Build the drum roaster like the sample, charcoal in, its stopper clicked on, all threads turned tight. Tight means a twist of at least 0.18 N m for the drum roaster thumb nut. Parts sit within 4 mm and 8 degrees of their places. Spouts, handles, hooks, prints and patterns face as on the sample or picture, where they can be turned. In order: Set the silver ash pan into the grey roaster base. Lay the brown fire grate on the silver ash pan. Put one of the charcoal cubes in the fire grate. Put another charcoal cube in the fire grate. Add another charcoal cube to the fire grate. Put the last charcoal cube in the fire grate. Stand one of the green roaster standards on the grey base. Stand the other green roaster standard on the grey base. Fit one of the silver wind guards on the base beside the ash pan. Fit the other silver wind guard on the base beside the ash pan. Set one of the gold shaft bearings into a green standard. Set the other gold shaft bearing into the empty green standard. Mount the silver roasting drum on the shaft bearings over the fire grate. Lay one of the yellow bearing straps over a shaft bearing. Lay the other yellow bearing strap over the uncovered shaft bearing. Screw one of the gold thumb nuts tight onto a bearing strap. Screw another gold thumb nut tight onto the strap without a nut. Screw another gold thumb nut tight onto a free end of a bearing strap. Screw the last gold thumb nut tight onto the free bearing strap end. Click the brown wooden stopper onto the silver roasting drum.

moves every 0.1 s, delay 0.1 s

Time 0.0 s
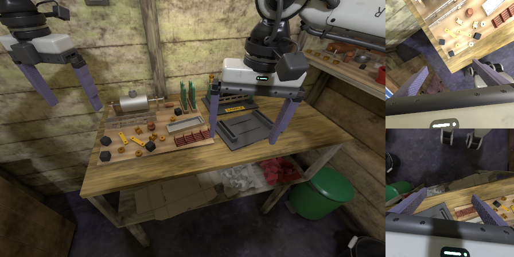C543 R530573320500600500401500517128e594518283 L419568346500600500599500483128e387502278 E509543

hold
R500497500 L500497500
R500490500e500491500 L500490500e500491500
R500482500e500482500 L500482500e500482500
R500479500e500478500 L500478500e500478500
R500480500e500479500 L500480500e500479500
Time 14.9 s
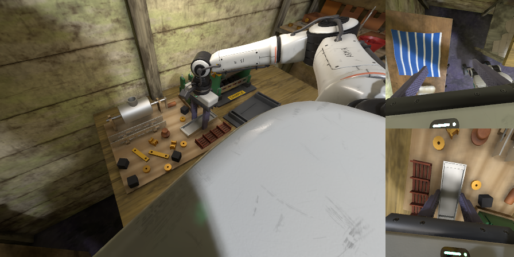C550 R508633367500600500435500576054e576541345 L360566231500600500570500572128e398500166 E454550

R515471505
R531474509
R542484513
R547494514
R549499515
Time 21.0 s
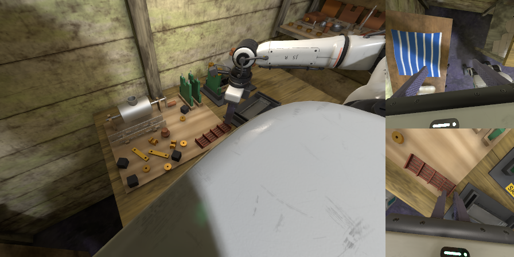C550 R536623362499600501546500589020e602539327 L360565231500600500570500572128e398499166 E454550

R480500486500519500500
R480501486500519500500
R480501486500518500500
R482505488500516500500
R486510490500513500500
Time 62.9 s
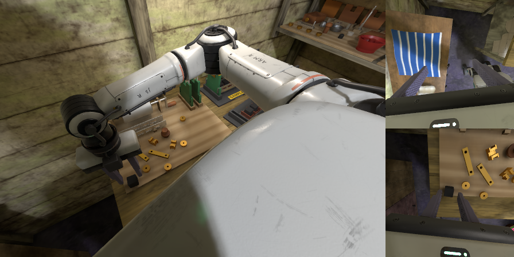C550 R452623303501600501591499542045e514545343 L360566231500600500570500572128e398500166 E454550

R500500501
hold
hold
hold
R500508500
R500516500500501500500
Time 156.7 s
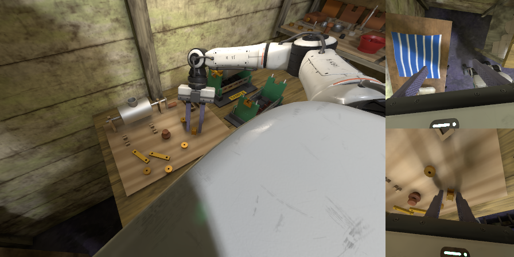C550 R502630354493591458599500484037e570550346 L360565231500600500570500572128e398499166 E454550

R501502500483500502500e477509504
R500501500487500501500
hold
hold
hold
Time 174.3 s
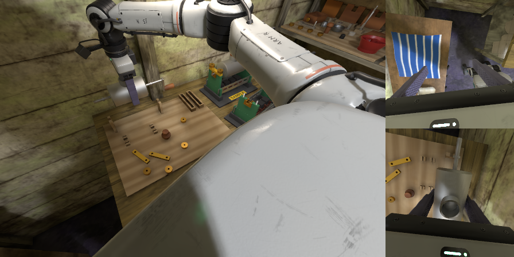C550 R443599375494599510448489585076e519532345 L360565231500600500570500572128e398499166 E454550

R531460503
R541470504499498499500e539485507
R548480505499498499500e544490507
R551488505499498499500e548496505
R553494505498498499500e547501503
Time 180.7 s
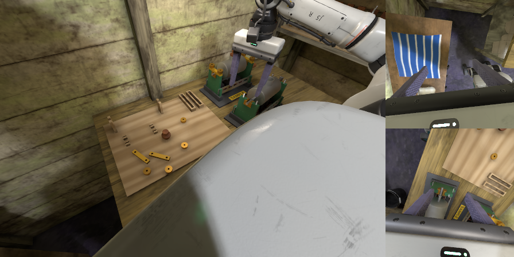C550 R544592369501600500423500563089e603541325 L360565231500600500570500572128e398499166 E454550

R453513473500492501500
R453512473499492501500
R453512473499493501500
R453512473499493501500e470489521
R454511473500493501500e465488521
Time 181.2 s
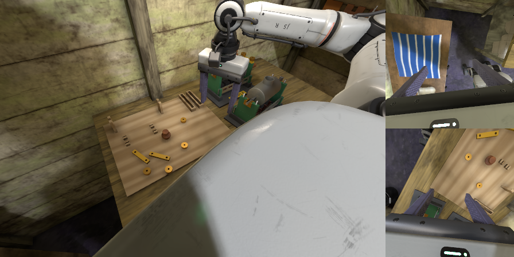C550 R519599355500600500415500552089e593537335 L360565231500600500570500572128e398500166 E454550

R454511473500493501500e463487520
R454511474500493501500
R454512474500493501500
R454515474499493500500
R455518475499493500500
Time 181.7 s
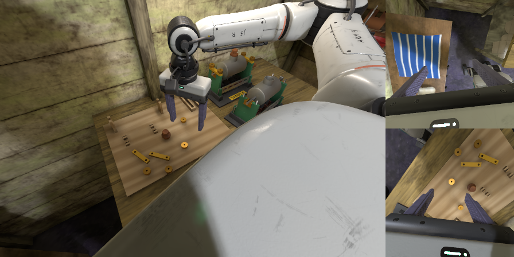C550 R493605340501600500408500540089e570531346 L360565231500600500570500572128e398499166 E454550

R457521475500493501500
R461528477500494502500e454505504
R467536481500495501500
R477537487500496501500
R488532494
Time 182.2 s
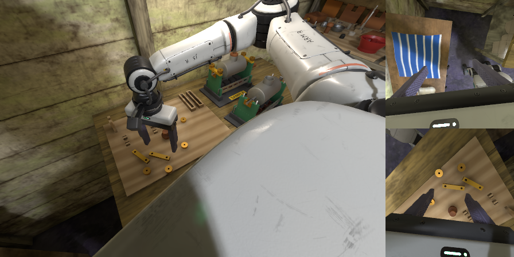C550 R472620328501600500404501529089e543533350 L360565231500600500570500572128e398499166 E454550

R496521499
R499509501
hold
hold
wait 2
R500505500
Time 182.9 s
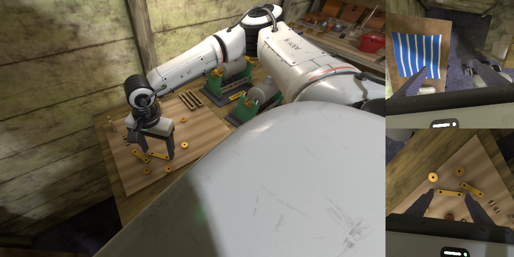C550 R470628327500600500404500529089e538538350 L360565231500600500570500572128e398499166 E454550

R499511501
R500513501
R500511500
R500507500
R500502500
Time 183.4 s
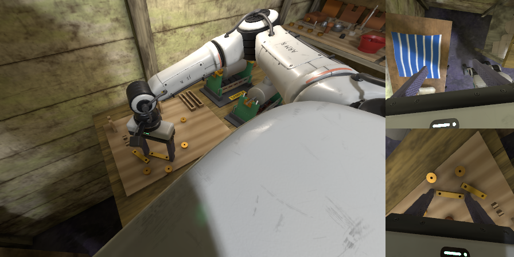C550 R470632327500600500404500529089e537540350 L360565231500600500570500572128e398499166 E454550

hold
R500500500500500500481
hold
hold
hold
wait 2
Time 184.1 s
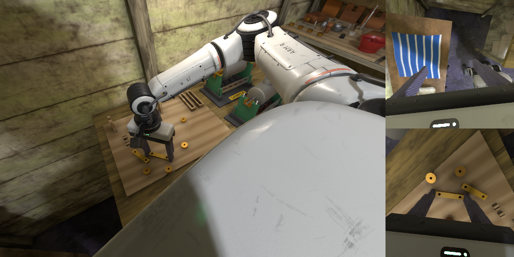C550 R470633327500600500404500529078e537540350 L360565231500600500570500572128e398499166 E454550

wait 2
R500497500
R502486501
R506475503500501500500
R521471510500504500500
R535474518500507500500
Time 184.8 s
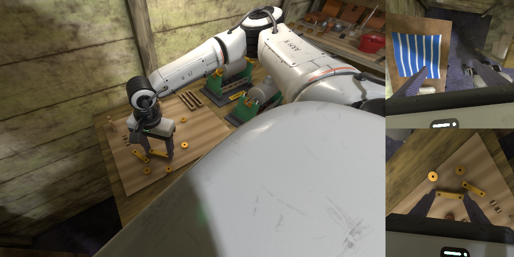C550 R471627328500600500404500529078e540538350 L360565231500600500570500572128e398499166 E454550

R543478522499508500500e553489497
R546481523500509499500
R546482523500509499500
R546483522500509499500
R545482523500509499500
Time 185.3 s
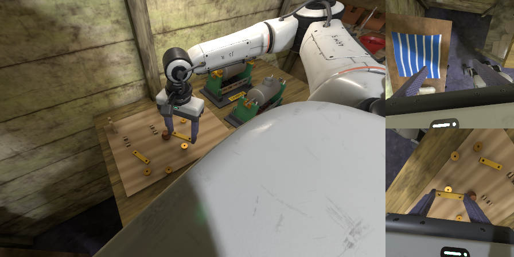C550 R494617339499600500410499543078e568535347 L360566231500600500570500572128e398500166 E454550

R545482523500509499500
R545482523500508499500
R546482523500508499500
R546482523500509499500e533512475
R546482523500509499500e529513475
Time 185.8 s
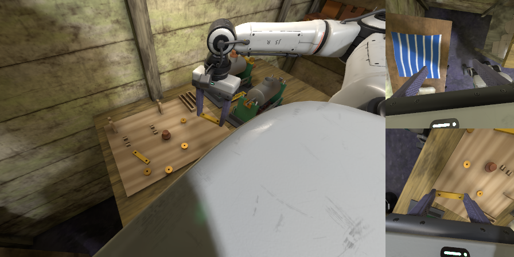C550 R519607351499600500418500557078e593538335 L360566231500600500570500572128e398500166 E454550

R545482523500509499500e524512477
R545482523501509499500e518510480
R545483523501509499500e516509482
R543484522500508499500e511508486
R534493517500507499500
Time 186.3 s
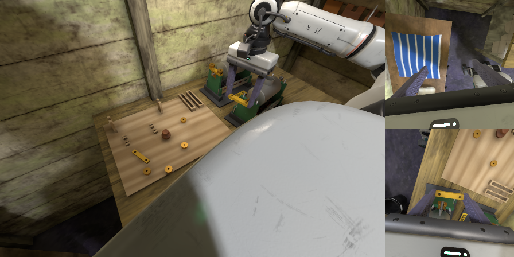C550 R544596364499600500429499570078e606543322 L360565231500600500570500572128e398499166 E454550

R522501512501505499500
R511503506
hold
hold
hold
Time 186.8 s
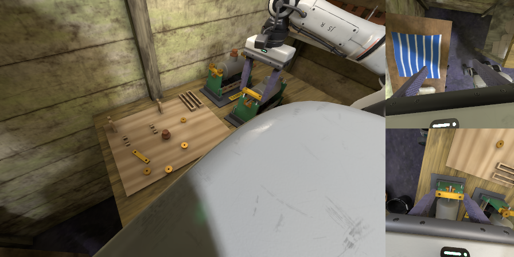C550 R555595369500600500434500576078e608545319 L360565231500600500570500572128e398499166 E454550

hold
R500501500
R499503501499500501500
R499505501
R500506500
R500506500
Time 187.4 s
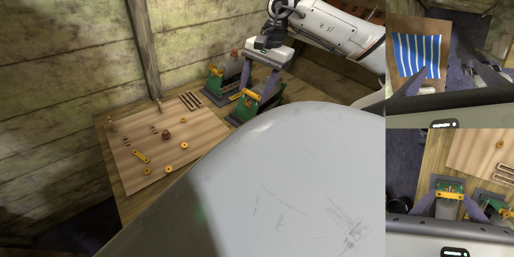C550 R555596369499600499434500576078e608545319 L360565231500600500570500572128e398499166 E454550

R500505500
R500505500
R500505500
R500505500
R500505500
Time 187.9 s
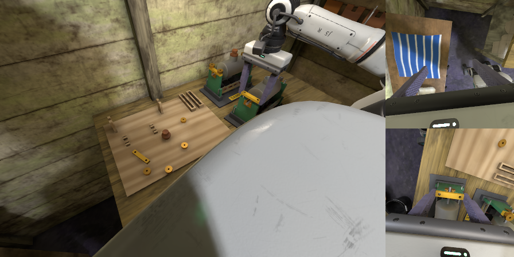C550 R555599369499600500434500575078e609545318 L360565231500600500570500572128e398499166 E454550

R500505500
R499505500
R500504500
R500502500
hold
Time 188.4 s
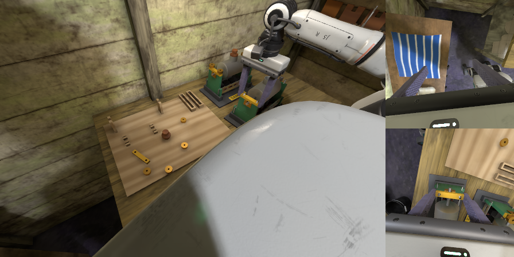C550 R555602369499600500434500575078e609545318 L360565231500600500570500572128e398499166 E454550

hold
R500500500500500500510
hold
hold
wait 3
R497495499
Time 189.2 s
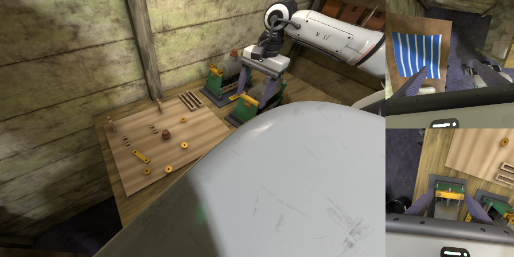C550 R555602369499600500434500575088e609545318 L360565231500600500570500572128e398499166 E454550

R492487496500499500500
R480488491
R465500485500498500500
R455510481500497500500
R452514480500497500500
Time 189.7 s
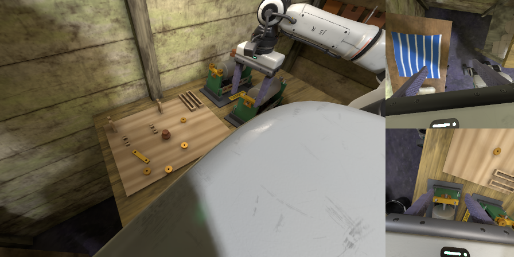C550 R546599366499600500433500574088e606543322 L360565231500600500570500572128e398499166 E454550

R451514479500497500500
R452514479500497500500
R452513480500497501500
R452513480499497501500
R451513479499497501500e459488524
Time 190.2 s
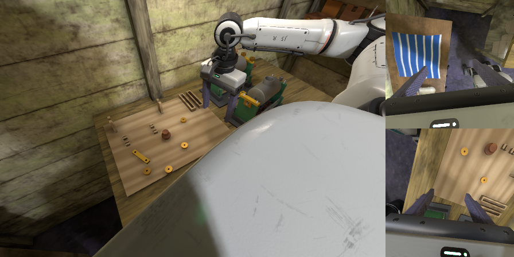C550 R519607354500600500429500570088e592538335 L360565231500600500570500572128e398499166 E454550

R451513480500497501500
R452512481501496501500
R452514480500496501500
R451513480500497501500
R451513480500497501500e446498509
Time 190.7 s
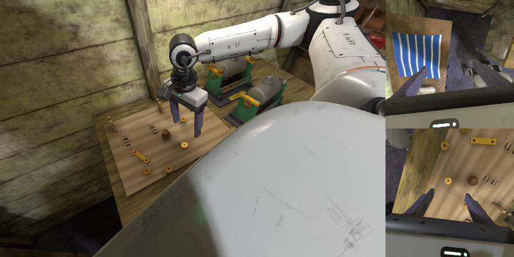C550 R493614343500600500424500565088e566533348 L360565231500600500570500572128e398499166 E454550

R452513480500497501500e447500505
R452513480500497501500e447503501
R452513480500497501500e447505497
R452513480500497501500e448507493
R460514483500497501500
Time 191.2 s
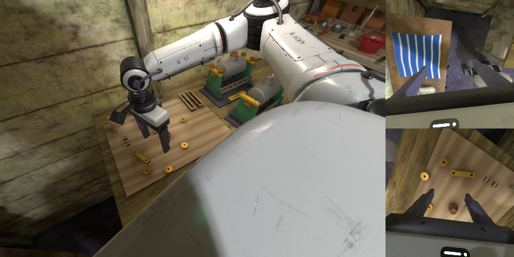C550 R466621332500600500421500561088e536534350 L360565231500600500570500572128e398499166 E454550

R473516488
R486513494
hold
R499501501
hold
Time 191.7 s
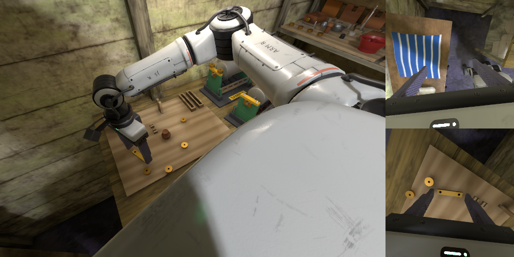C550 R453628327500600500419500559088e522538347 L360565231500600500570500572128e398499166 E454550

hold
hold
R501505500
R501511500
R501513500
R500511500500499500500
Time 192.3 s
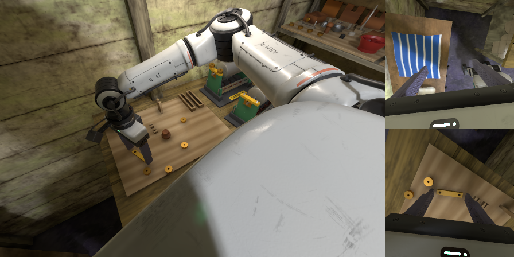C550 R453630327500600500419500559088e522539347 L360565231500600500570500572128e398499166 E454550

R499506500
R500502500
hold
R500500500500500500482
hold
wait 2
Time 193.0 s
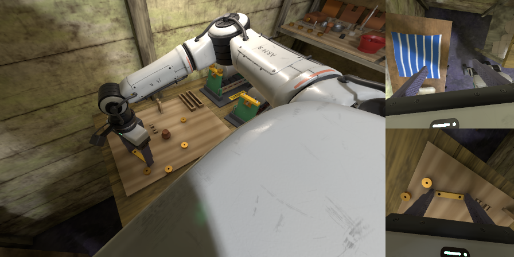C550 R453633327500600500419500558088e522541347 L360565231500600500570500572128e398499166 E454550

hold
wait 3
R500498500
R502487501
R506476503
R519472510500501500500
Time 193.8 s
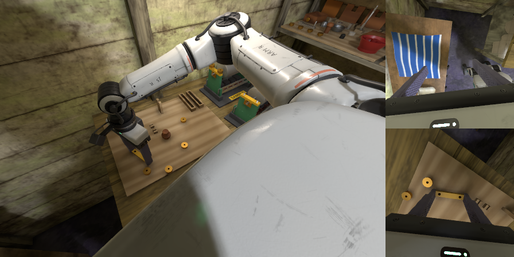C550 R453631327500600500419500558078e522539347 L360565231500600500570500572128e398499166 E454550

R533474518500502499500
R541478523500502499500
R543481524500502499500e549490505
R544483524500502499500e548490501
R544483523500502499500
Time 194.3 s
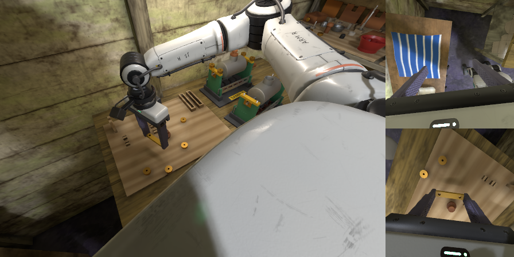C550 R471618336499600500421499561078e543533350 L360565231500600500570500572128e398499166 E454550

R544483523500502499500
R543483524500502500500
R543483524500502500500
R544483524500503499500
R544483523
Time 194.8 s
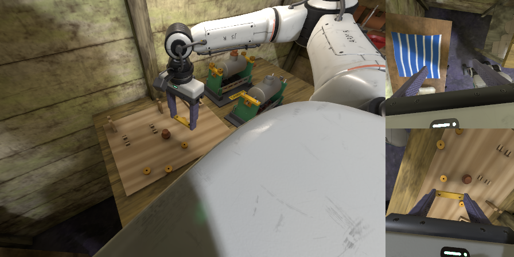C550 R495608349499600500423499564078e570532346 L360565231500600500570500572128e398499166 E454550

R543483524500502499500
R543483524500502499500
R543482524500502499500
R543482524500502499500
R543483524500502499500
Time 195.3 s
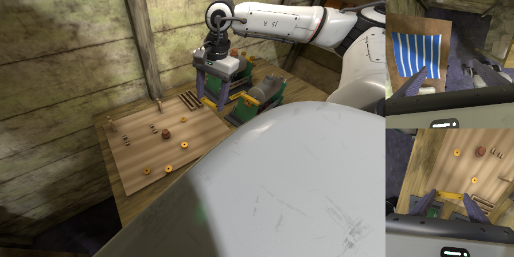C550 R519598362499600500425500567078e590536337 L360565231500600500570500572128e398499166 E454550

R544483524501503499500
R544483524
R543483524500502500500
R543483524500502500500
R543483524500502499500
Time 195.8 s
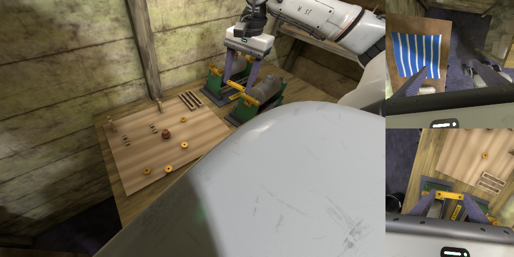C550 R543589375499600500428500570078e600539329 L360565231500600500570500572128e398499166 E454550

R543483524501502499500
R543483525501502499500
R543483525501502499500
R544485525500503499500
R544490525
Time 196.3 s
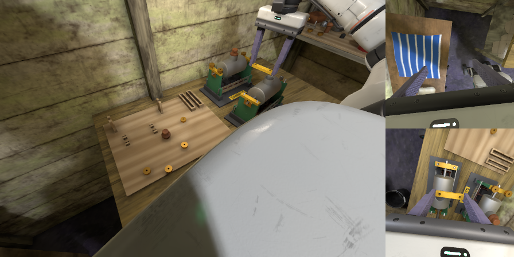C550 R567580388499600500431500572078e601540327 L360565231500600500570500572128e398499166 E454550

R544499525501502499500
R542509524501502499500
R534525520501502499500
R524536515
R513535509
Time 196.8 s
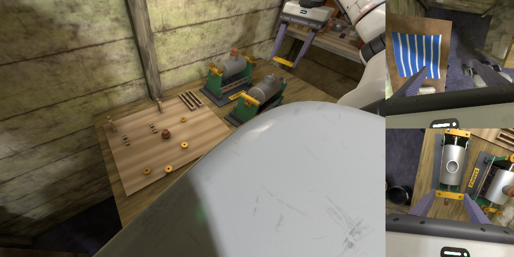C550 R589582400498600499434500575078e599538330 L360565231500600500570500572128e398499166 E454550

R504527504
R500514501
R500504500
hold
hold
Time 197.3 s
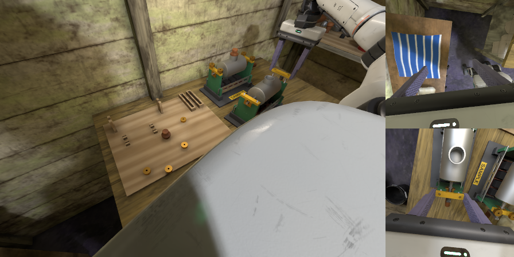C550 R593594402500600500434500575078e600539328 L360565231500600500570500572128e398499166 E454550

hold
R499501500
R500503500
R500505500
R500505500
R500505500499500500500
R500505500
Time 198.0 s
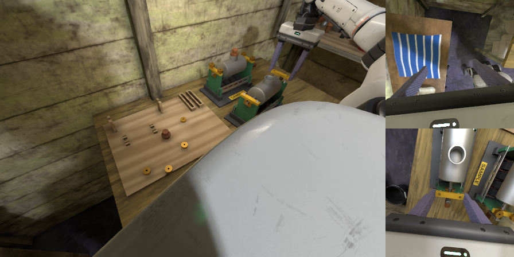C550 R593596402499600500434500575078e600539328 L360565231500600500570500572128e398499166 E454550

R500506500
R500505500
R500505500
R500505500
R500505500
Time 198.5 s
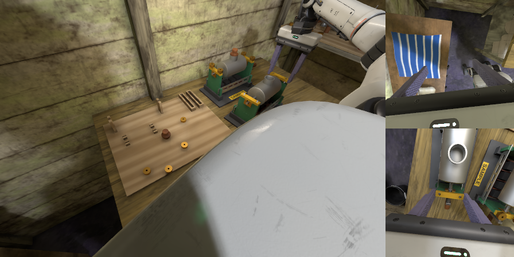C550 R593599402499600499434500575078e600539328 L360565231500600500570500572128e398499166 E454550

R500505500
R500504500
hold
hold
R500501500500500500510
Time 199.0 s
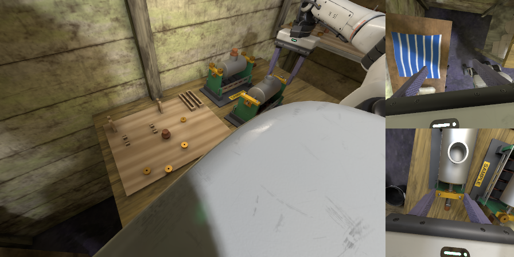C550 R593601402499600499434500575078e601539328 L360565231500600500570500572128e398499166 E454550

hold
hold
hold
hold
hold
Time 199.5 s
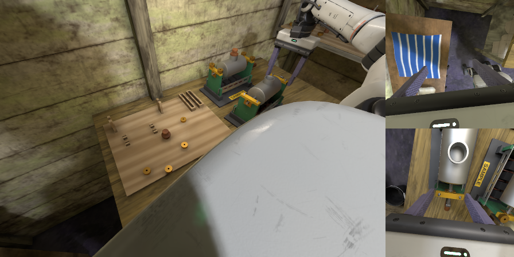C550 R593602402499600499434500575088e601540328 L360565231500600500570500572128e398499166 E454550

R500492500
R500480500
R496469499
R490461497500498500500
R477464493500496500460
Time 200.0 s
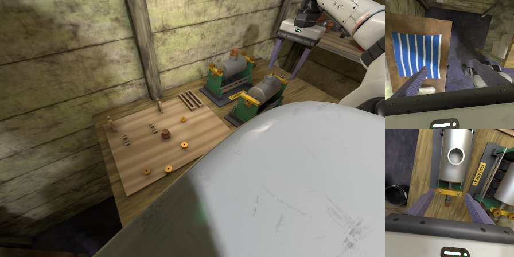C550 R592592402499600499434500575088e600539329 L360565231500600500570500572128e398499166 E454550

R463476488500494500460
R454488485500492499460
R451496484499491500463
R450500485499491500500
R450502485499492500500
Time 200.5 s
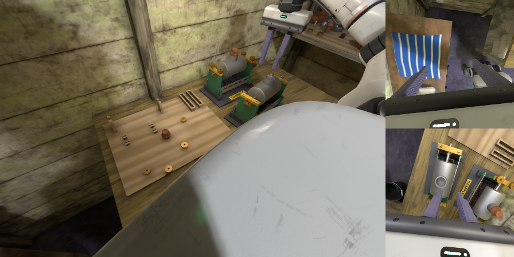C550 R570582395500600500424500565041e599538330 L360565231500600500570500572128e398499166 E454550

R450503484500492501500
R450503484500491501500
R450503484499491501500
R450503485499491501500
R450503485500492501500e481494512
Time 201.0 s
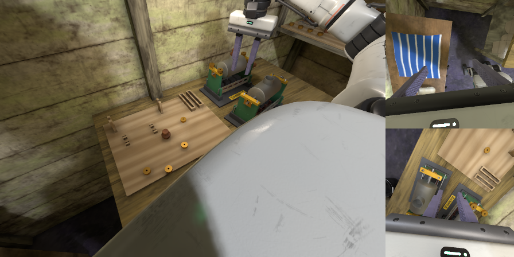C550 R542584387500600500415500552041e593537334 L360565231500600500570500572128e398499166 E454550

R451502485500492500500e478491513
R451503485500491500500e476493514
R451505485500491501500
R451510485500492501500
R454516485500492500500
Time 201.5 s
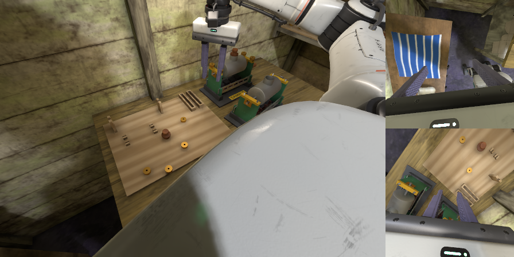C550 R515586379500600500407500538041e581534342 L360565231500600500570500572128e398499166 E454550

R458524487500493500500
R463533489500494501500
R470540491500495501500
R477545493500496501500
R484548495500497501500
